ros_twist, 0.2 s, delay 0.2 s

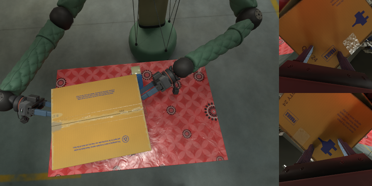R 965 -578 956, 22 95 -23, -58 -6 -82, 80. L 927 -200 954, 42 -88 -23, 58 6 81, 80. Camera 1164 -223 1638, -33 1 -94, 9 100 -2

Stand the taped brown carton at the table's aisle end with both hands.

right_twist: {linear: {x: 0.014, y: 0.002, z: 0.042}, angular: {x: 0.00, y: 0.00, z: 0.00}}
right_gripper: {position: 0.080}
left_twist: {linear: {x: 0.012, y: 0.002, z: 0.038}, angular: {x: 0.00, y: 0.00, z: 0.00}}
left_gripper: {position: 0.080}
